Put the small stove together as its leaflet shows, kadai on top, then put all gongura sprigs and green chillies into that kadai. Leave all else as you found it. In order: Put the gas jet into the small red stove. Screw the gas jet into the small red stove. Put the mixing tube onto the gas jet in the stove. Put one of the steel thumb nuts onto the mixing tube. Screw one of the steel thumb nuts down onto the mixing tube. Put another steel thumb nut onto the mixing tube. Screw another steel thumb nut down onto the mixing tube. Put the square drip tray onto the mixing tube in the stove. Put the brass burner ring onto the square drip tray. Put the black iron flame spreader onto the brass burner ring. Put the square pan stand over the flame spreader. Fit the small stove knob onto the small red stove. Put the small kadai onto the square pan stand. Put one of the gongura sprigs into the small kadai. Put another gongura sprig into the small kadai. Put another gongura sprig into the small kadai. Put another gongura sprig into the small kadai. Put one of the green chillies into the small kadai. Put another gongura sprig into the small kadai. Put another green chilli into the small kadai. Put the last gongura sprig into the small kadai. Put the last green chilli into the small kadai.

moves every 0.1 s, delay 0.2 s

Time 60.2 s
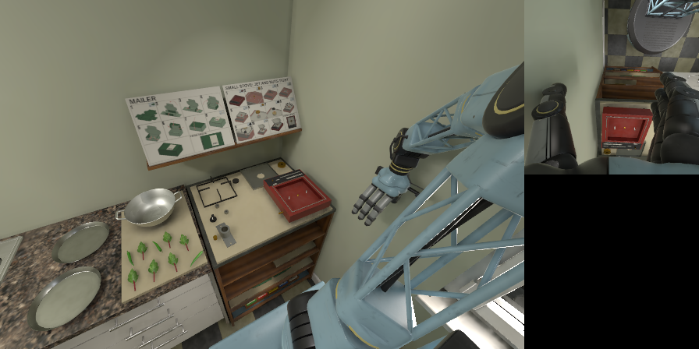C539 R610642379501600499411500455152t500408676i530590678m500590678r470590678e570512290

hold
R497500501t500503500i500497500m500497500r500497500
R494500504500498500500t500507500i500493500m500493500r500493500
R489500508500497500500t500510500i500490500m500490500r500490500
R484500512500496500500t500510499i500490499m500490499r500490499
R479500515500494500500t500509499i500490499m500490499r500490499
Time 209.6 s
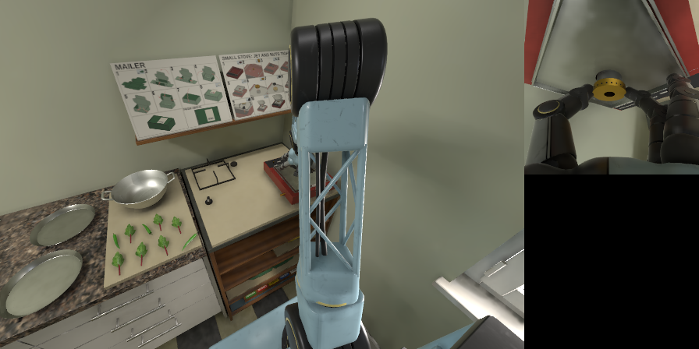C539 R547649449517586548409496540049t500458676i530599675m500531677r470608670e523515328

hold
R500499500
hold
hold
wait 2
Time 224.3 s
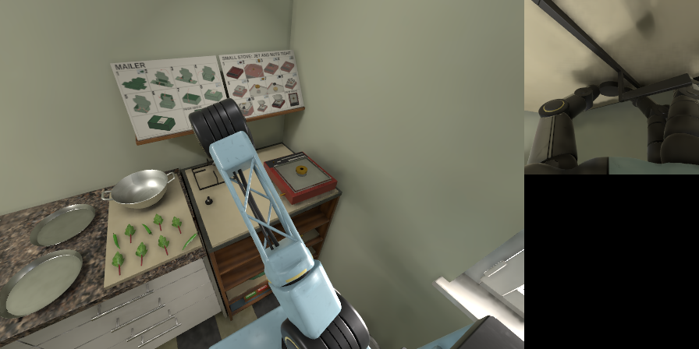C539 R454670490512584553403498525036t500467676i530611668m500527678r470605671e474552358

R513487500t500512497i500493504m500482494r500493503
R517485498t500508498m500488497r500495502
R524483497t500509498m500487496
R529481496t500511497i500497501m500484495
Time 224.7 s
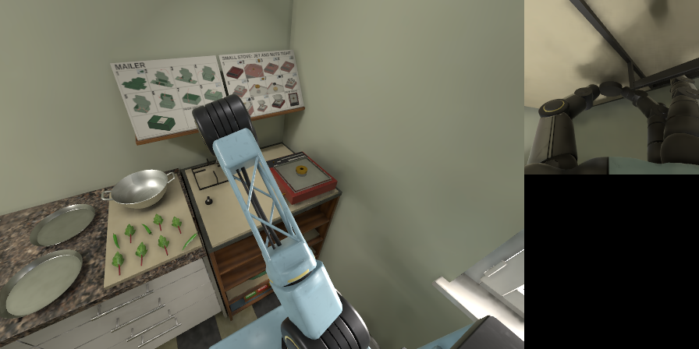C539 R459666490512584553403498525036t500467676i530603673m500527678r470595676e477549358

R530481494t500512497i500497501m500482494
R532479490t500513496i500497501m500480493
R536475486t500514496i500496502m500479493
R540471481i500496502
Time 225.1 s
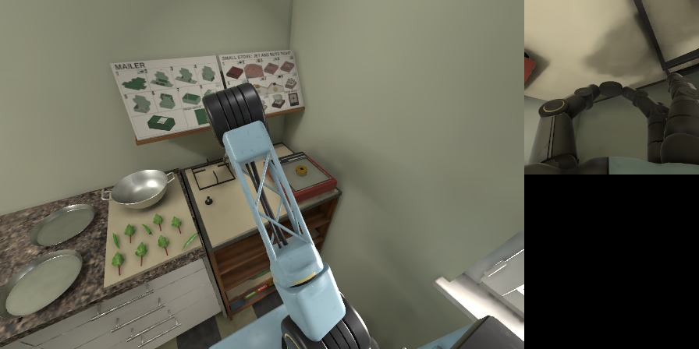C539 R470658488512584553403498525036t500468676i530599675m500527678r470594676e484542355

R543470478499501499500i500497501
R544472476
R547475475
R549479474
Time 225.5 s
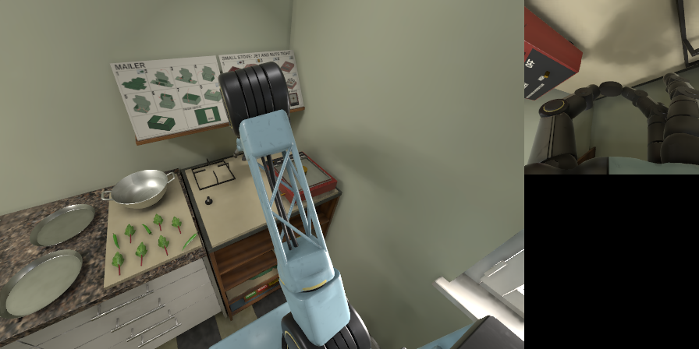C539 R485648481513584553403499525036t500468675i530595676m500527678r470594676e495531346

R551484473
R551489472
R551494472
R552496472
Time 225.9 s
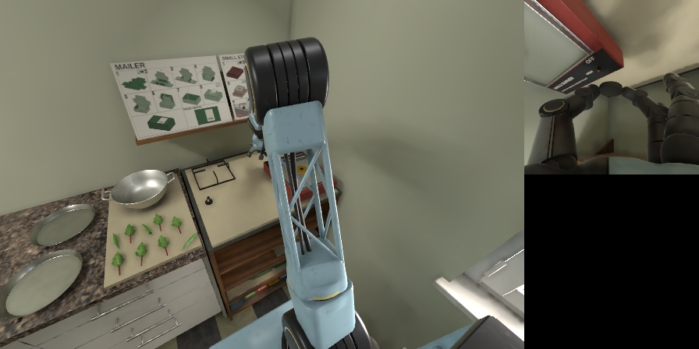C539 R508639469513584553403499525036t500468675i530594676m500527678r470594676e508521335

R551497473
R546499475
R539502479
R532505483499500499500
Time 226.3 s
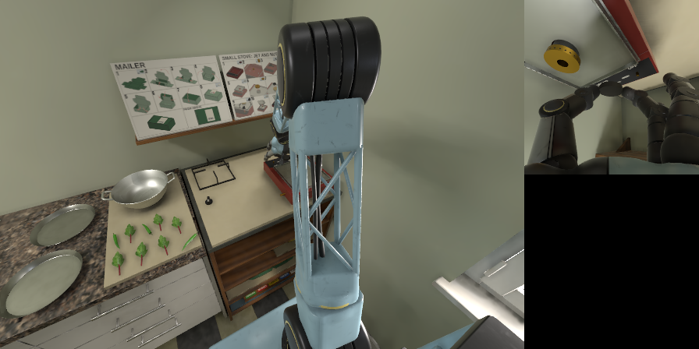C539 R529637457513584553403499525036t500468675i530594676m500527678r470594676e519515326

R527508487
R523510488
R520511491
R515509493
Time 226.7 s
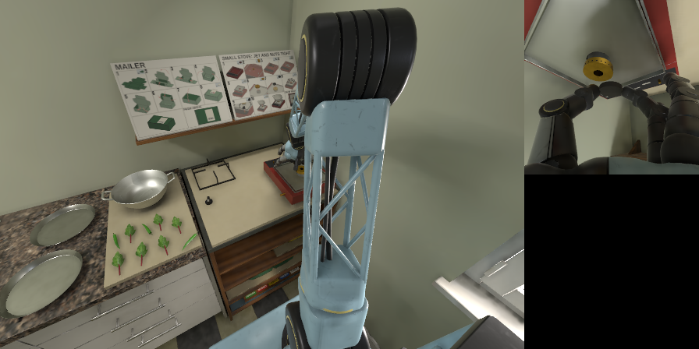C539 R543640451514584552403500525036t500468675i530594676m500527678r470594676e526513322

R507505496
hold
hold
R500499500
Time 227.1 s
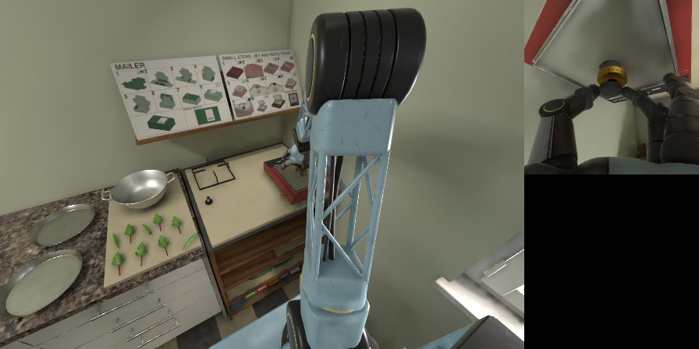C539 R547643448514584552403500525036t500468675i530594676m500527678r470594676e528513322

R500500501
R500502502500500501500
R499504502
R500503501501500501500
R499503500
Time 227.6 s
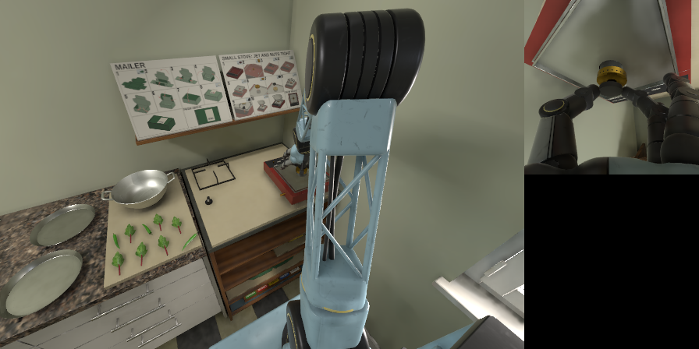C539 R547643448514584552403500525036t500468675i530594676m500527678r470594676e528513323

R500503500
R500504500
hold
R500499500
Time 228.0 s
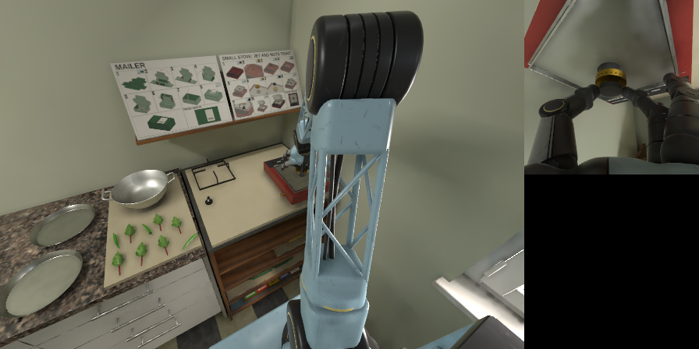C539 R547645449513584553403499525036t500468675i530594676m500527678r470594676e529513324

R500499500
hold
hold
hold
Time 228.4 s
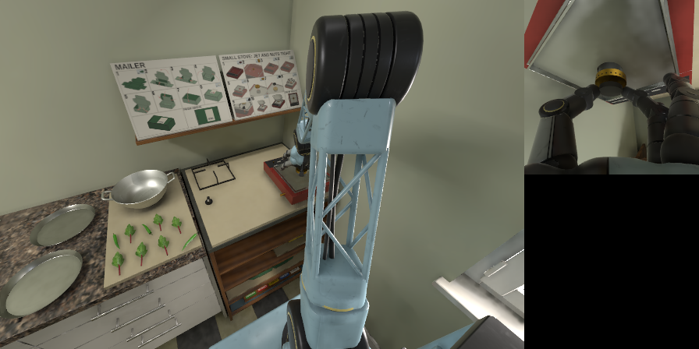C539 R547645449513584553403499525035t500468675i530594676m500527678r470594676e529513324

R500500500
hold
R501500499
R501501500499500500500
hold
R499501501
R498501500
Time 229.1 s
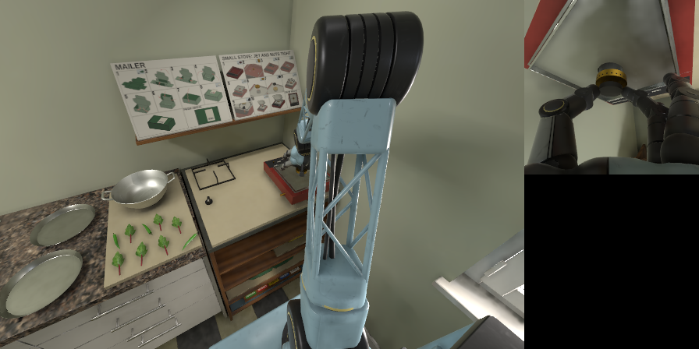C539 R547645449513584552403499525035t500468675i530594676m500527678r470594676e529513324

hold
R499500499
R499500498
R500501498
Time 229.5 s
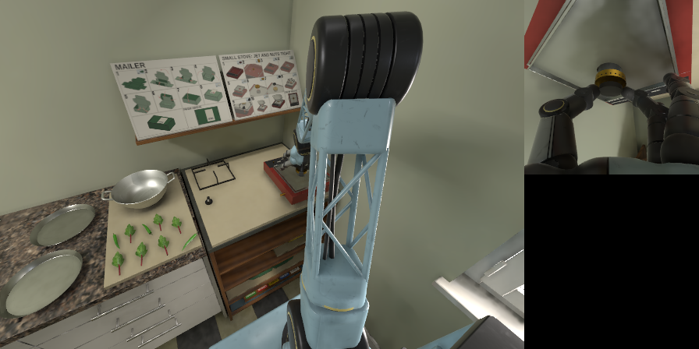C539 R547645449513584552403499525035t500468675i530594676m500527678r470594676e529513324

R501501499
R502501500
hold
R502501501
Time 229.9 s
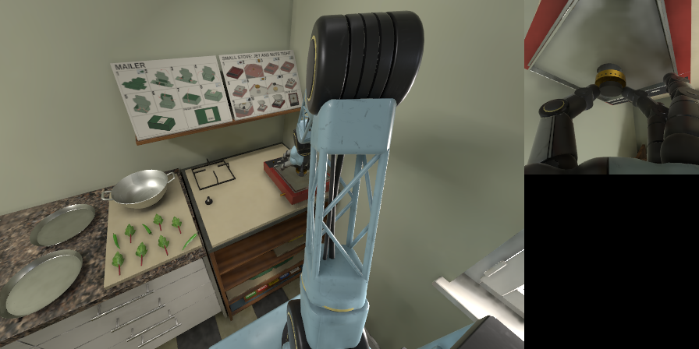C539 R547645448512584552403499525035t500468675i530594676m500527678r470594676e529513323

hold
R501501501
R500501500
hold
hold
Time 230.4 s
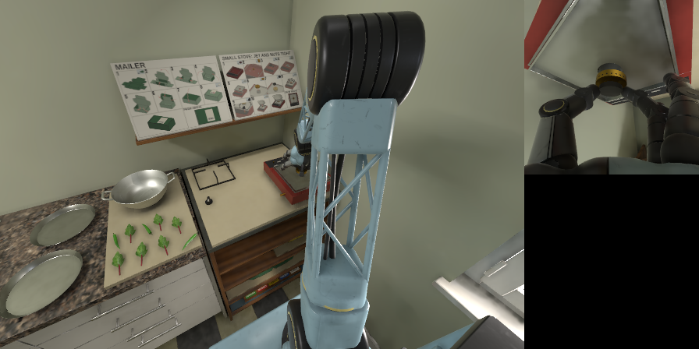C539 R547645449512584552403498525035t500468675i530594676m500527678r470594676e529513324

hold
R500502500
hold
hold
R500500500500500500500
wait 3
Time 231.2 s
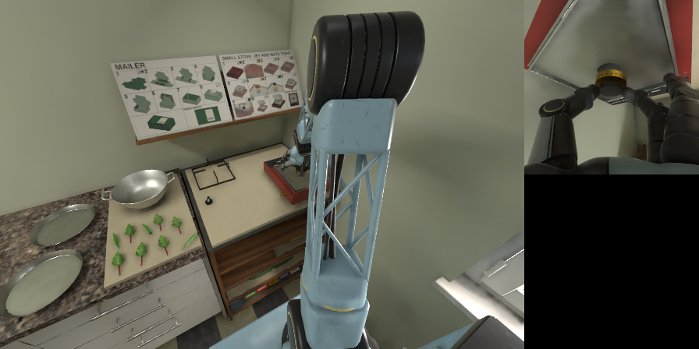C539 R547645448512584553403498525035t500468675i530594676m500527678r470594676e529513323

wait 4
Rt500512497m500483495
Rt500505499m500493498
Rt500499500m500500501
Rm500501500
hold
Rt500500499m500501500
Rt500498500m500503500
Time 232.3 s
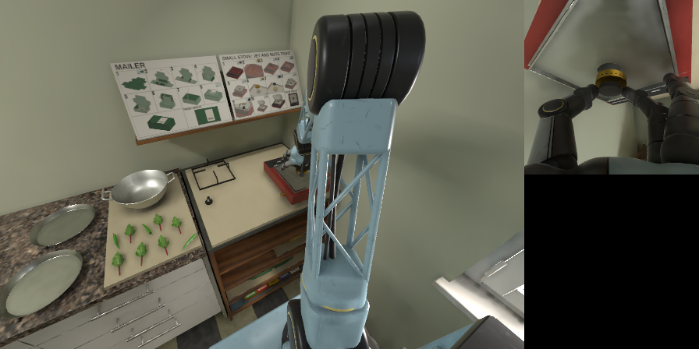C539 R547645448512584553403498525038t500466676i530594676m500528678r470594676e529513323

Rt500495500i500507497m500508500r500507497
Rt500496500i500516491m500509500r500516491
Rt500498500i500517491m500505500r500517491
Ri500516490r500516490
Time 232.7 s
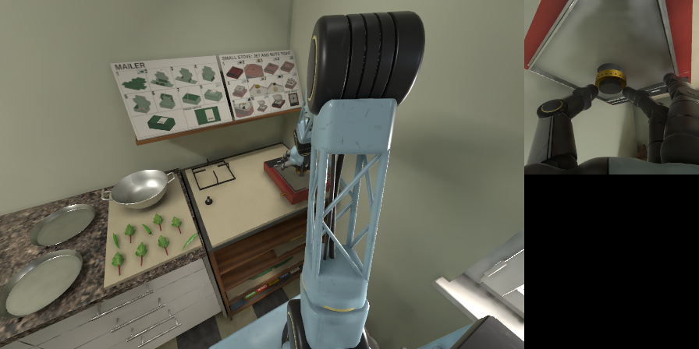C539 R547645448512584552403498525043t500464676i530596676m500531678r470595676e529513323

Ri500514490r500514490
Ri500511491r500512491
hold
Ri500504497r500504497
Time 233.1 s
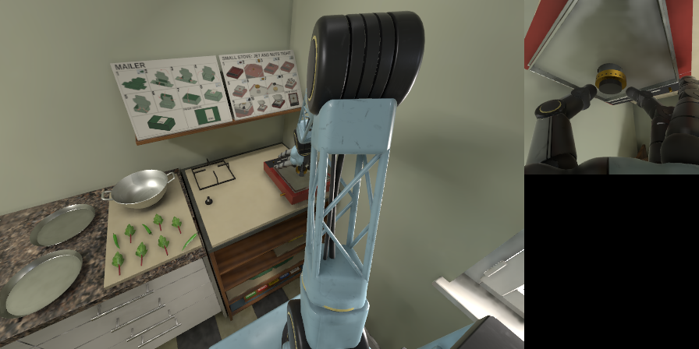C539 R547645448512584552403498525050t500462676i530617664m500536678r470616664e529513324

R500499500
R500493500i500501499
R500485500r500501499
R500486500500500499500
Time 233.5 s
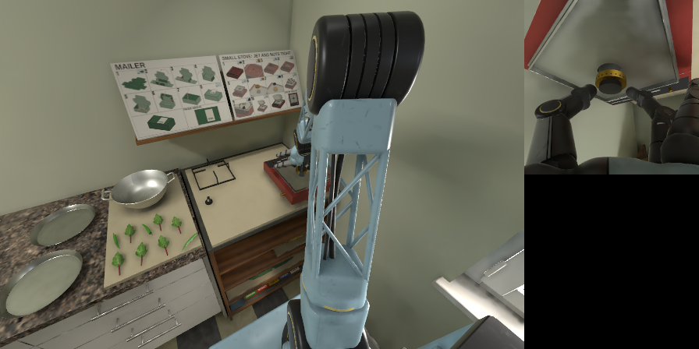C539 R547645448512584552403498525050t500462676i530625657m500536678r470624658e529513323

hold
Rr500502498
hold
hold
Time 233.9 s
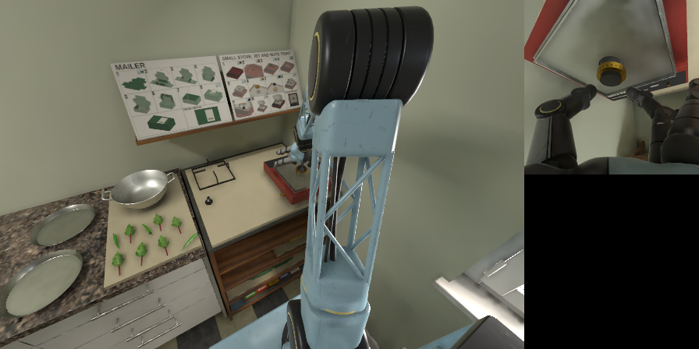C539 R547641449513584553403499525050t500462676i530625657m500536678r470623658e529512321

Rt500495503i500497503m500505502r500499501
Rt500479506i500487510m500517504r500492507
Rt500462504i500476517m500537503r500480514
Rt500454498i500474516m500540500r500472517
